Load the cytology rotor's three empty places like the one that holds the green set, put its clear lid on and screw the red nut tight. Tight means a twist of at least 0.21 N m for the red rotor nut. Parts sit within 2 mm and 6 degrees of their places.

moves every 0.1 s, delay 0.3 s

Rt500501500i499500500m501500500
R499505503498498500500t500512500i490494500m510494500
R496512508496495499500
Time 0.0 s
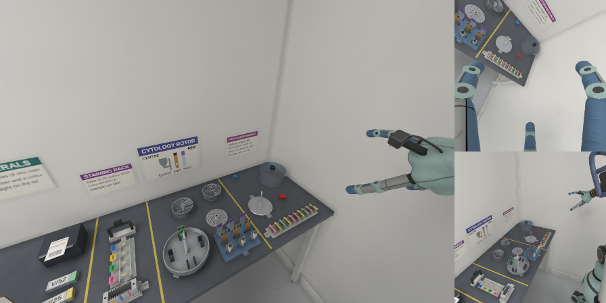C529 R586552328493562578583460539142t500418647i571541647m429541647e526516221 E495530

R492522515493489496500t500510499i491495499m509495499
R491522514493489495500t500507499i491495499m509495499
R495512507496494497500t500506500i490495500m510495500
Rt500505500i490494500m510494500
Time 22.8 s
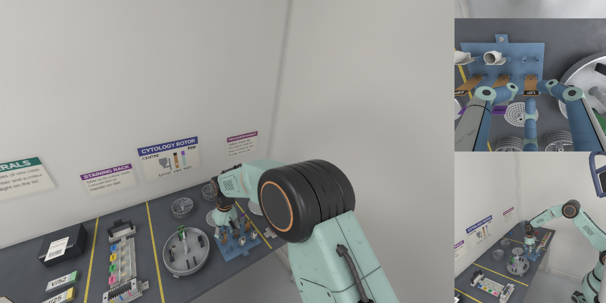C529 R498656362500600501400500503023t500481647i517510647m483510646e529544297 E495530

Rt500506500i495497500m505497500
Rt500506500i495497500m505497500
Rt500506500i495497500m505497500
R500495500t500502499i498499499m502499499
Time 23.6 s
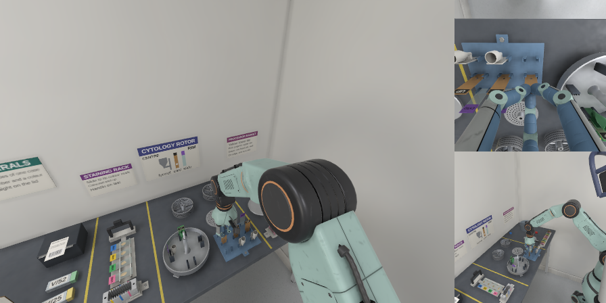C529 R498655362500600501400500503002t500493648i508504648m491505648e529543297 E495530

R482455485500471500500
R471460479500459500500
R461470474499454500500
R453482475499452499500
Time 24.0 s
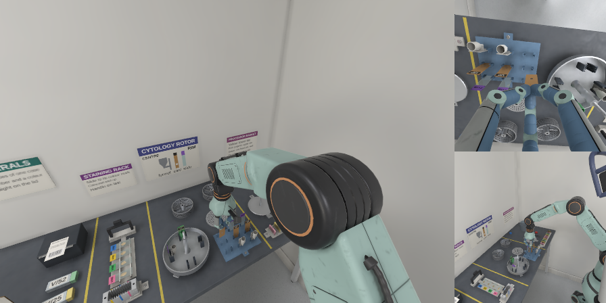C529 R496641361500600501400500493000t500493647i507504646m492505646e530537291 E495530

R448492479500451500500
R445498483500452500500
R446501488500454500500
R450503494500462501500
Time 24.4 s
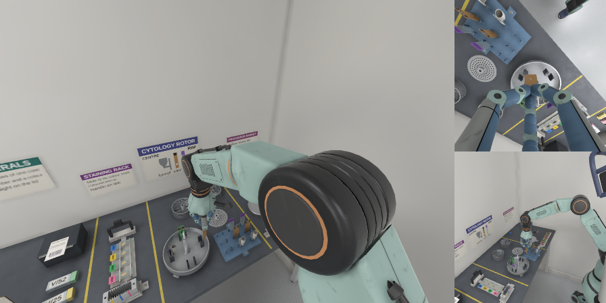C529 R477627349500600501432501426000t500493647i507504647m492505647e526533283 E495530

R457504498500474501500
R469506501500486501500
R480509502500494501500
R489508501
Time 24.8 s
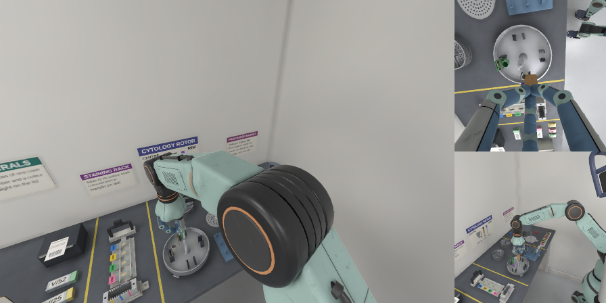C529 R455627345500600501488501401000t500493647i507504647m492505647e515539284 E495530

R495504500
R499501500
hold
hold
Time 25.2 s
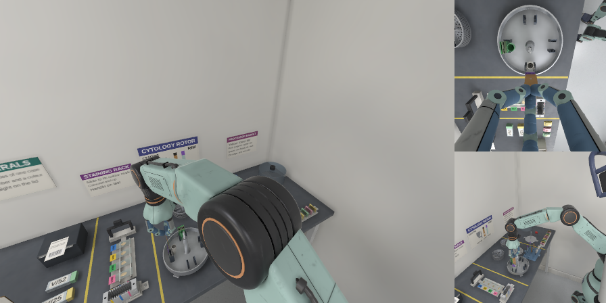C529 R447630345499600501497501400000t500493647i507504647m492505647e508545286 E495530

R500502501
R500505501
R500509501
R500511501
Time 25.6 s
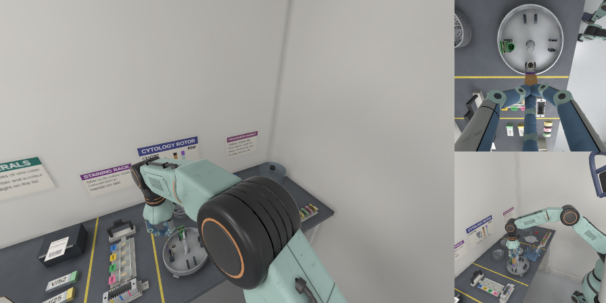C529 R447630345499600501497501400000t500493647i507504647m492505647e508545286 E495530

R500514500
R499517499
R499517500
R500516500
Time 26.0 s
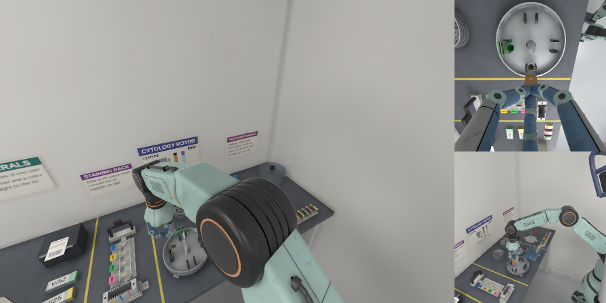C529 R447634346499600501497501400000t500493647i507504647m492505647e507546287 E495530

R500512500
R500509500
R500507500
R500507500
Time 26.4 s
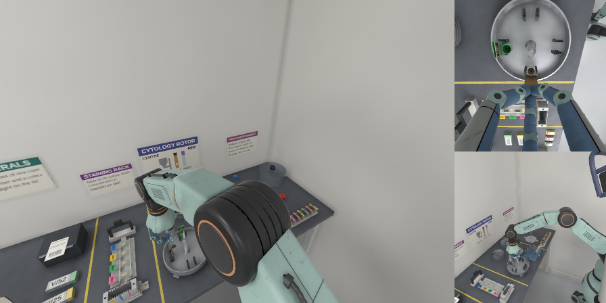C529 R447642346499600501496501400000t500493647i507504647m492505647e506549288 E495530

hold
hold
hold
R500503500
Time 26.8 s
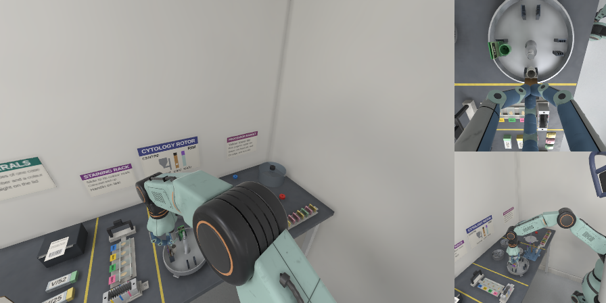C529 R446644346499600501496501400000t500493647i507504647m492505647e505550289 E495530

R500506500
R501507500
R501507500
R500506501
R499505501
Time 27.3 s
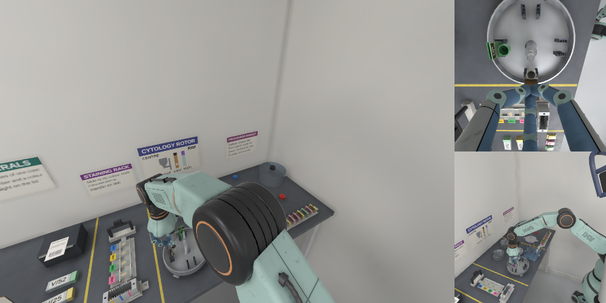C529 R446646346499600501496501400000t500493647i507504647m492505647e505550289 E495530

R500504500
hold
R500502500
hold
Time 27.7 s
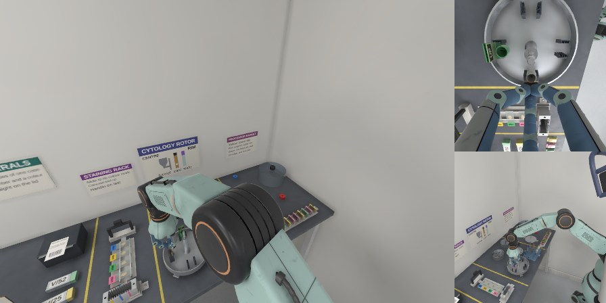C529 R447648346499600501496501400000t500493647i507504647m492505647e505552290 E495530

hold
hold
Rt500504498i494497497m506496497
Rt500501499i498499499m502499499
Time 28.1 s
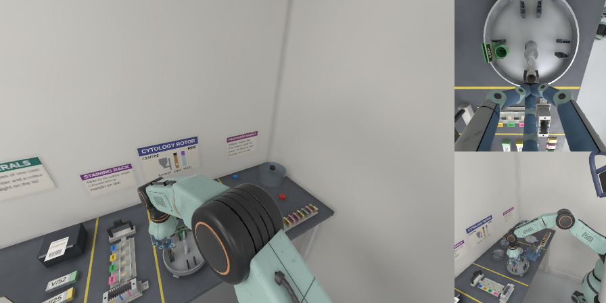C529 R446649346499600501496501400000t500493647i507504647m492505647e505552290 E495530

Rt500499500i501501500m499501500
Rt500497500i503502500m497502500
Rt500495500i504503500m496502500
Rt500488500i510506500m490506499
Rt500490500m493504500
hold
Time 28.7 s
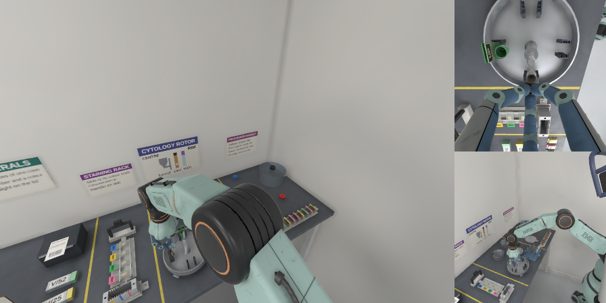C529 R447649346499600501496501400003t500491647i508504647m490506647e505552290 E495530

hold
Ri501500500
hold
hold
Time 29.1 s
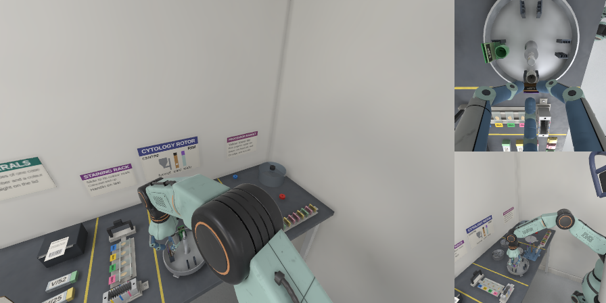C529 R447649346499600501496501400024t500480647i518510647m482510647e505552290 E495530

hold
R500498500
R500496500
R500494500
R500494500
R500496500
hold
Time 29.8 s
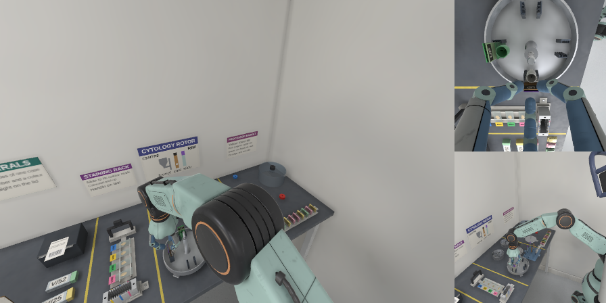C529 R447648346499600501496501400024t500480647i518510647m482510647e505551290 E495530

hold
R504490502500501499500
R510480505500503499500
R523477511500510500500
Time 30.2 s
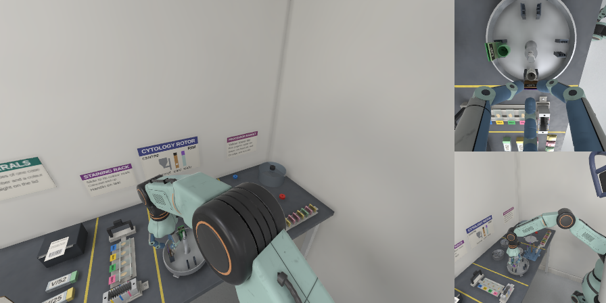C529 R447647346499600501496501400024t500480647i518510647m482510647e505551289 E495530

R536481517500518500500
R547486521499528500500
R553492520499537500500
R557496518500541500500
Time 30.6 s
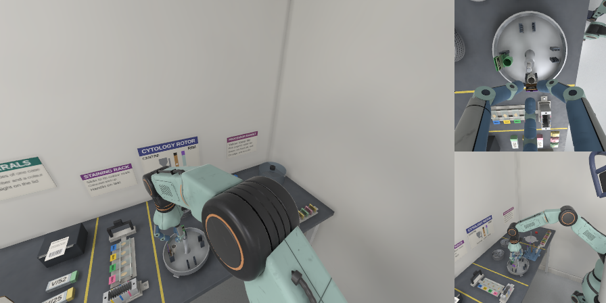C529 R452640348499600501489501401024t500480647i518510647m482510647e509547289 E495530

R558500514500540499500
R559503510500541499500
R560507507500541500500
R559512503500540500500
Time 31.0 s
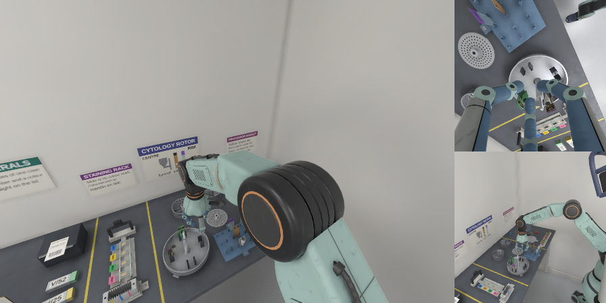C529 R477636358499600501436500423024t500480647i518510647m482510647e521541290 E495530

R556518499499539499500
R548529497499532499500
R537537496500522500500
R522537497500511500500
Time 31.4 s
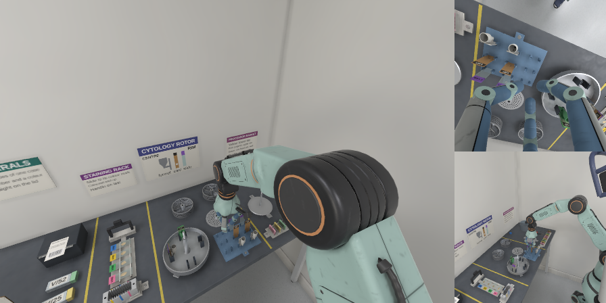C529 R500639360499600501406499467024t500480647i518510647m482510647e532536290 E495530

R508531499500504499500
R500524500
R499518499
R500510500
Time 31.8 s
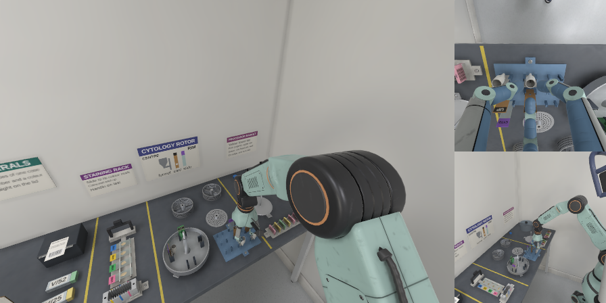C529 R517655359499600500400499503024t500480647i518510647m482510647e538537293 E495530

R500503500
hold
hold
Rt500505500i495498500m505497500
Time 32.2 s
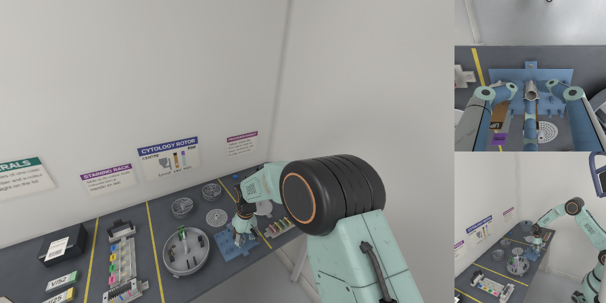C529 R517662359500600500400500503024t500480647i518510647m482510647e537541297 E495530

hold
Rt500505500i495497500m505497500
Rt500501499i499499499m502499499
Rt500505497i493496496m507496496
Rt500509495i487493493m512493493
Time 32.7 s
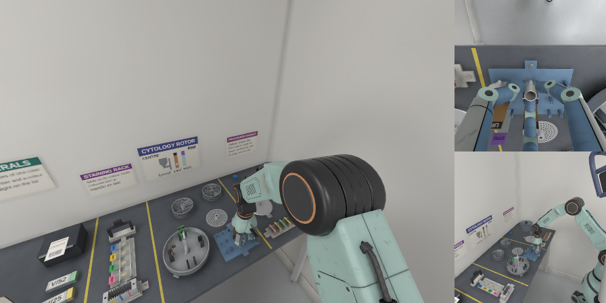C529 R517662359500600500400500503018t500483647i515509647m485508647e537541297 E495530

Rt500512494i484491491m515491491
hold
R500495500
R500486500
R499477500500503500500
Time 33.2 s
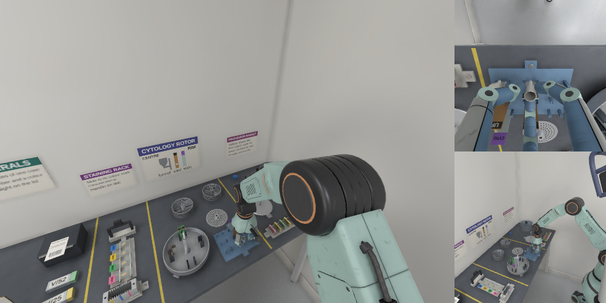C529 R517662359500600500400500503015t500485646i514508646m487507646e537541297 E495530

R496469499500508500500
R490467497500519500500
R483472494500534500500
R478480493500544500500
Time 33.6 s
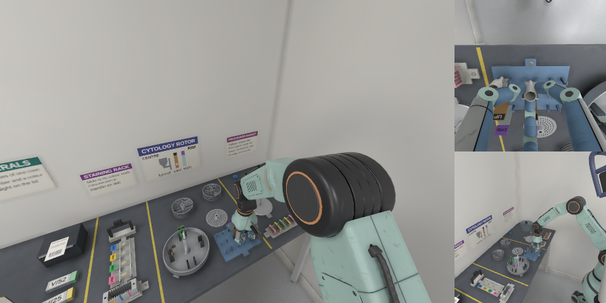C529 R517656359500600500400500505014t500485646i513508646m487507646e537538294 E495530

R477486493499547500500
R477490493499548500500
R476493493500549500500
R476495492500549500500
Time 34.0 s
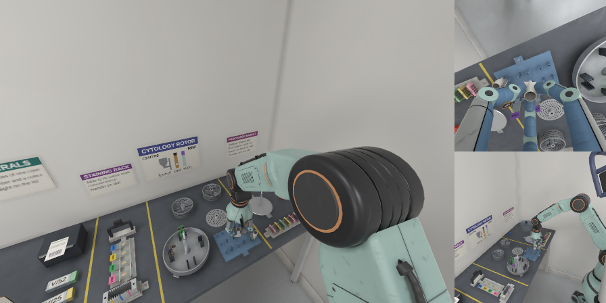C529 R510644357500600501412499548014t500485646i513508646m487507646e536533288 E495530

R476497491500549500500
R476499492500548500500
R475499492500548500500
R475500492500549501500
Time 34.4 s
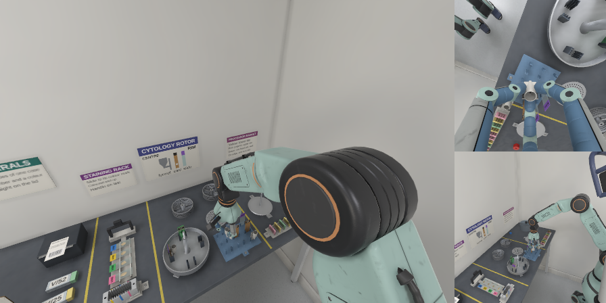C529 R500640353500600500467500594014t500485646i513508646m487507646e533533286 E495530

R476500492500548501500
R476501492500549500500
R475501492500549500500t500511495i486490491m515493492
R474501492501548501500
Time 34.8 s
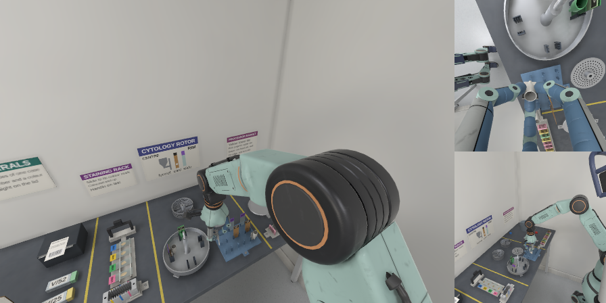C529 R490640350500600500529500596014t500485646i513508646m487507646e528534285 E495530

R473501491501547501500
R472503490500540500500
R472505490500529500500
R478509493500517500500
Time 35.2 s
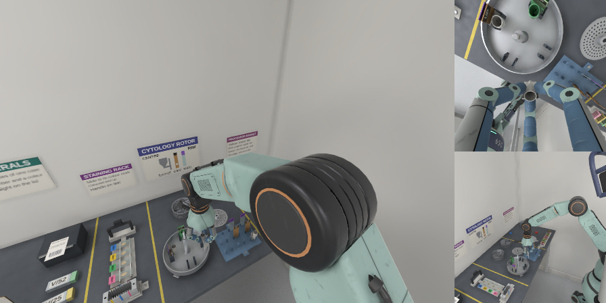C529 R478640346499600501590500543014t500485646i514507646m487507646e523535285 E495530

R488514496500508500500
R495513499
hold
hold
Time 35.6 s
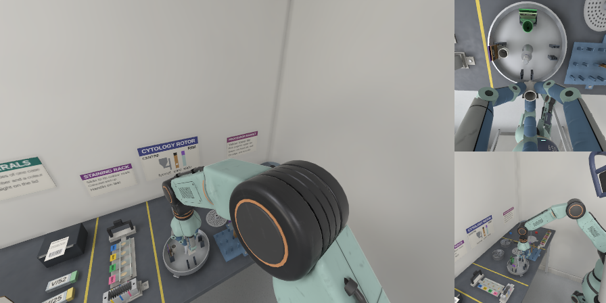C529 R467642342500600501600500501014t500485646i514507646m487507646e517538285 E495530

hold
R500503500
R500506500
R500507500
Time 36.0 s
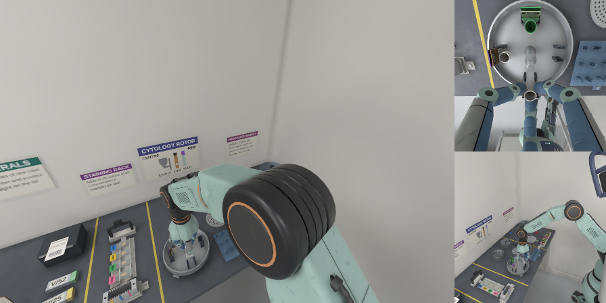C529 R465646342500600501600500497014t500485646i514507646m487507646e516539286 E495530

R500506500
R501506500
R501506500
R500504500
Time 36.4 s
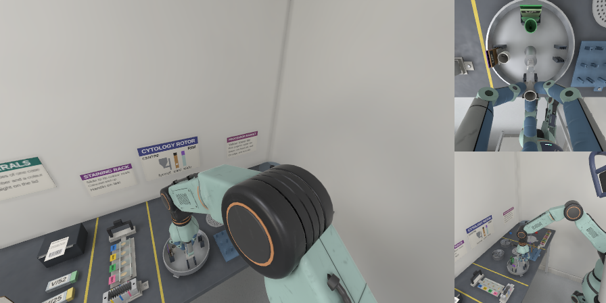C529 R465648342500600501600500497014t500485646i514507646m487507646e516540286 E495530

hold
hold
Rm513492492
R500501500
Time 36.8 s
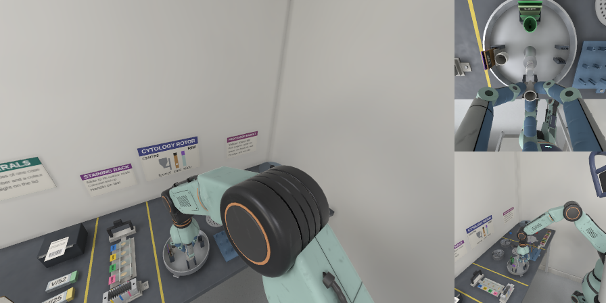C529 R465650342500600501600500497014t500485646i514507646m487507646e515541287 E495530

R500505500
R500509500
R501511500
R501510499
R500509499
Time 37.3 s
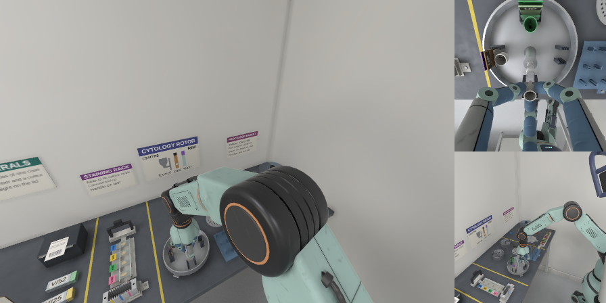C529 R465651342500600501600500497014t500485646i514507646m487507646e515541287 E495530

R500508500
R500506500
R500504500
R500502500
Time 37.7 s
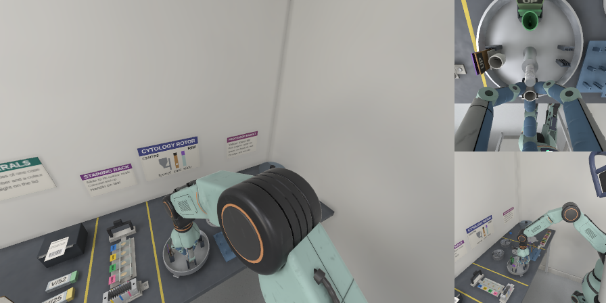C529 R465655342500600501600500497014t500484646i514507646m487507646e514543288 E495530

hold
hold
Rt500506497i492495496m507496496
Rt500499500i499500500m501500500
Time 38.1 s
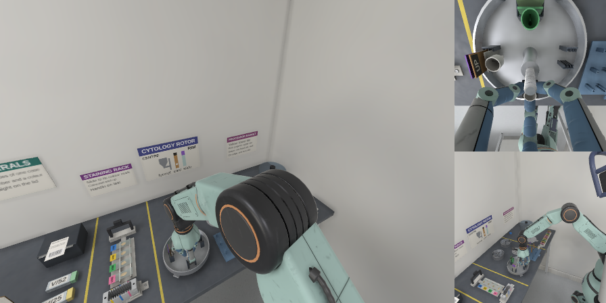C529 R465657342500600501600500497014t500484646i514507646m487507646e513544289 E495530

Rt500498500i502501500m498501500
Rt500497500i503501500m498501500
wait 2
Ri501501500m498501500
Rm498502500
R500494500t500499500
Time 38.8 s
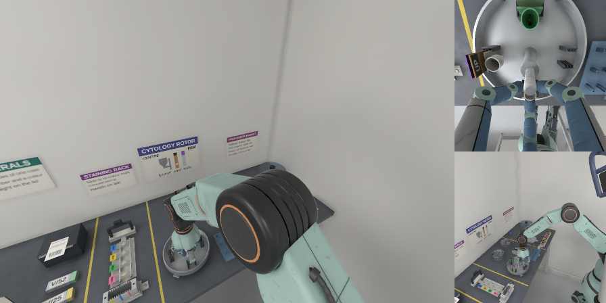C529 R465657342500600501600500497020t500481646i516508646m485508646e513544289 E495530

R500484500i500501500
R502477502500498500500
R507477506500495500500
R514482512500486500500
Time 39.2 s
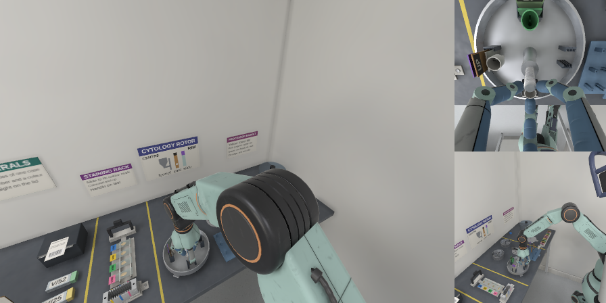C529 R465655342500600501600500497023t500480646i517509646m483510646e514544289 E495530

R519489518499472500500
R521494520499461500500
R519497518500456500500
R518498515500455500500
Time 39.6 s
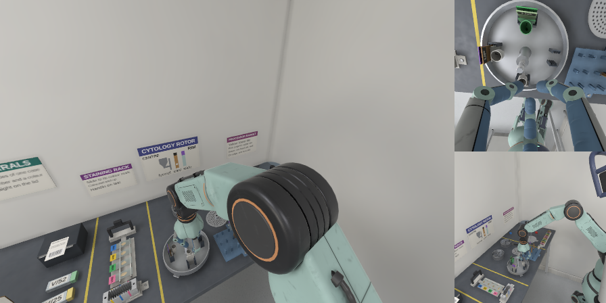C529 R468647344499600501600501508024t500480646i517510647m483510646e517540287 E495530

R517499515500454500500
R517500516500454500500
R517500516500455499500
R517499515500455499500
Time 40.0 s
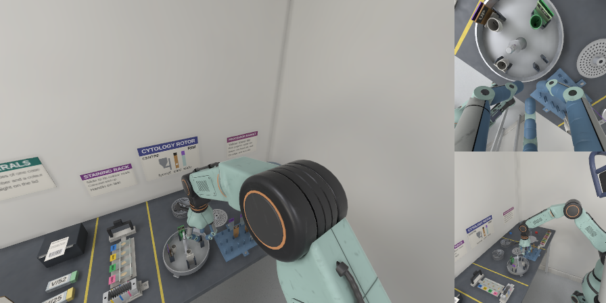C529 R477645352499600500576500565024t500480646i517510647m483510646e521540290 E495530

R516500515500454500500
R517501516500453500500
R517501516500454500500
R517500515500454500500
